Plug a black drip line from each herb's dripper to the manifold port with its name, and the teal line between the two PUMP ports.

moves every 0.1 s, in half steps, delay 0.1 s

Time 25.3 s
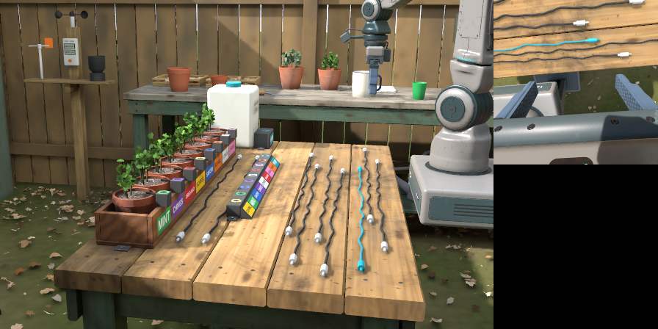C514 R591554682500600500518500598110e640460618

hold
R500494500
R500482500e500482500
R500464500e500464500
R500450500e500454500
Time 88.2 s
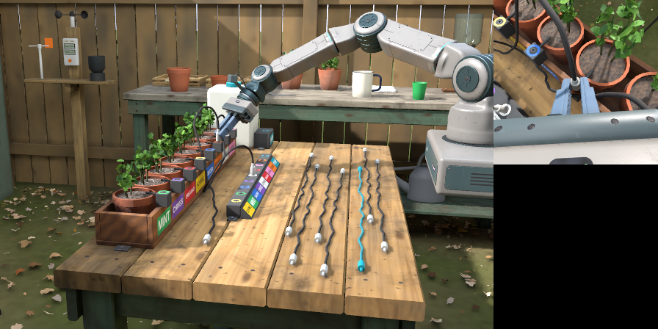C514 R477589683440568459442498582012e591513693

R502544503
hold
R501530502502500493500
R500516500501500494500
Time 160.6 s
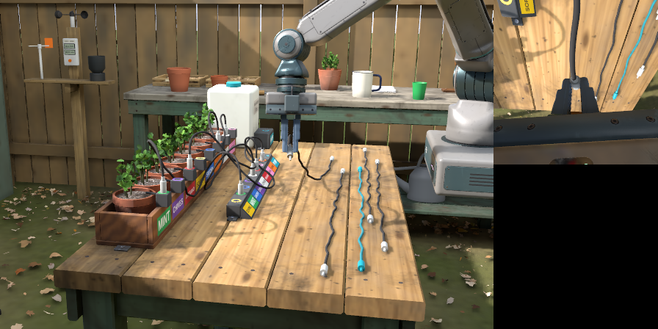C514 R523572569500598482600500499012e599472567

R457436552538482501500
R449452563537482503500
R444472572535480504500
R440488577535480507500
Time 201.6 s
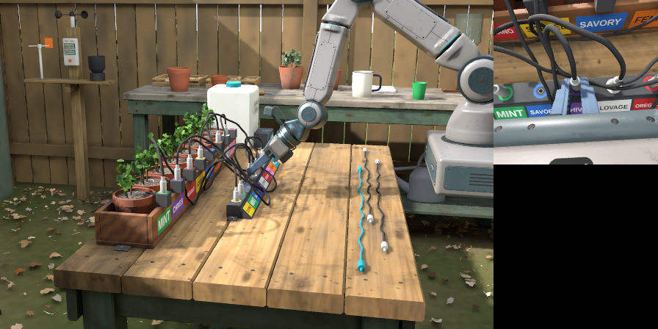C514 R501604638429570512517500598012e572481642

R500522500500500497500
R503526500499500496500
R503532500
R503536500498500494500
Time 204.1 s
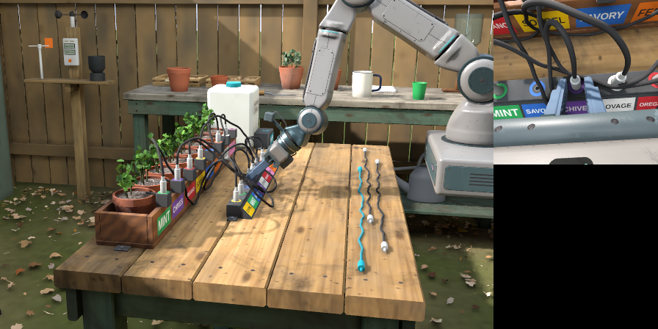C514 R501608638429569512517500598023e570484643

R513486498
R529470496
R548446497
R558432501500498497500
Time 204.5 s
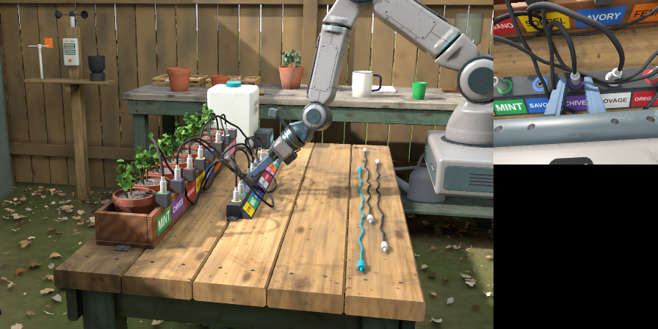C514 R505604638429569512517500598023e572481642

R557424510499490488500
R552426519497480480500
R542436523497476475500
R539448523497472472500
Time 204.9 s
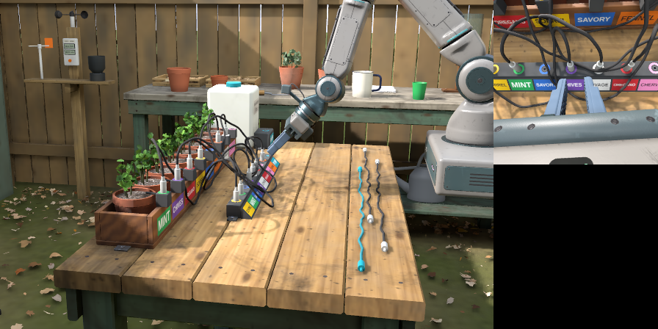C514 R517587641436577504506500600023e591463644

R541460522500472470500
R547468527503472470500
R551480529503472470500
R552490533504472472500
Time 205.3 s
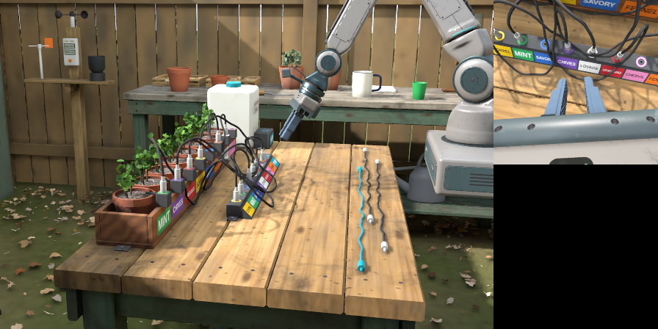C514 R526580646454589494486499599023e605457651

R554496532504472472500
R554498529507472472500
R555500531507472472500
R554500532510472473500
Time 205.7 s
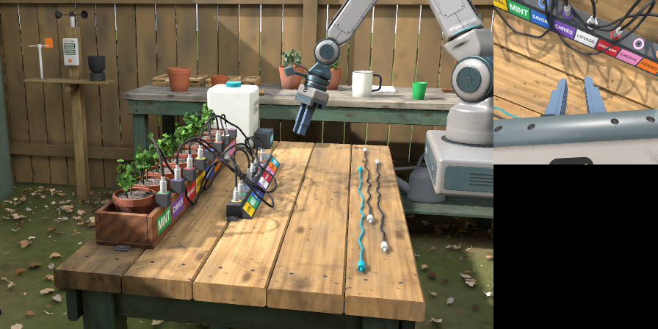C514 R538580653474596491466499594023e610457656

R554500532510474473500
R555500531513474473500
R555500531514472475500
R554498532515472476500
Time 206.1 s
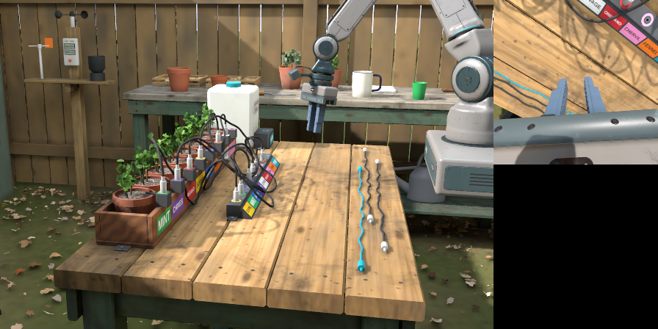C514 R548580659491599495451500587023e612456656

R554498532517472475500
R554498532518472477500
R554500532519472478500
R554502532519474478500
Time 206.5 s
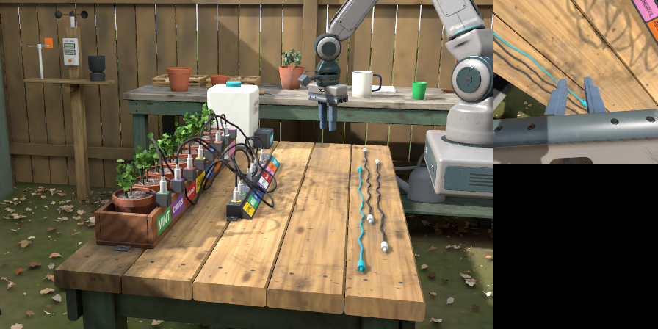C514 R559579665507600507434499575023e612455654

R553506531520474480500
R549512529521472482500
R546524525524472482500
R541536525524472482500
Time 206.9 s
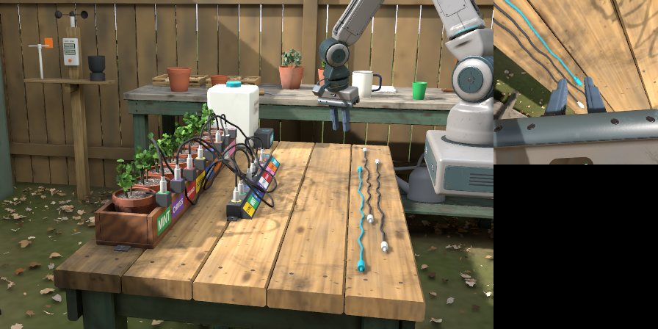C514 R570582672518595526419499559023e609454650

R537544523525472484500
R533544521525472487500
R532546519525472487500
R532546519526472488500
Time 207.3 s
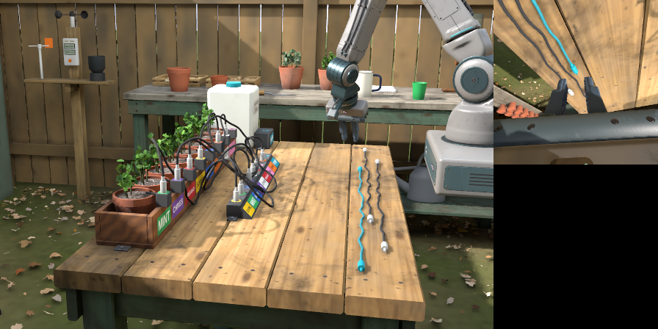C514 R577590676520588544410499543023e602458649

R533548521527472490500
R531548522528472491500
R528556524524476492500
R523562528521480495500
